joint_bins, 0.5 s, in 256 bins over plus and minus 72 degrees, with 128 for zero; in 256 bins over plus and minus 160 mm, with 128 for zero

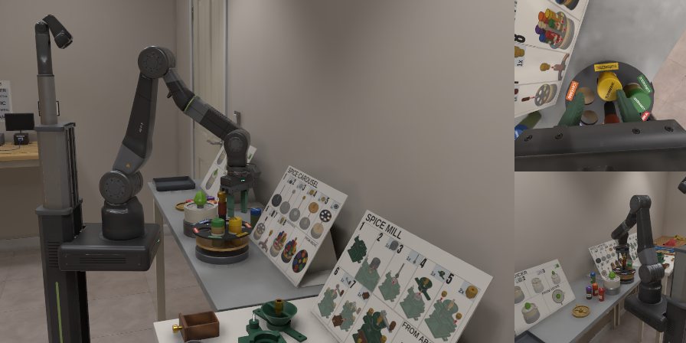R joints 9 25 98 -1 56 34, 460 -132 159, 1 -1 -100, -68 -73 0, 50. Torso joints 491. Camera 474 -1651 641, 3 97 -22, 100 -3 2

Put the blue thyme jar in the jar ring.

97 125 129 119 126 163 126 128
